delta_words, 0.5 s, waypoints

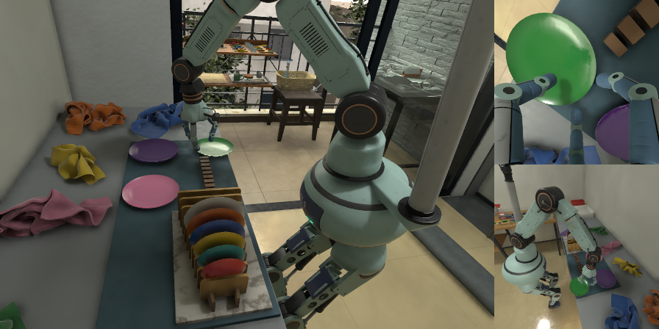R -117 496 920, 14 99 7, -90 15 -40, 60, tips 0 -38 147, 33 19 147, -33 19 147. Base. Camera 548, 5 53 85, 100 -9 0

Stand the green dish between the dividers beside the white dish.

R right 20 up 4 away 8 tipnear 3 tipleft 6 close 24t500513500i489494500m510494500 B500500500
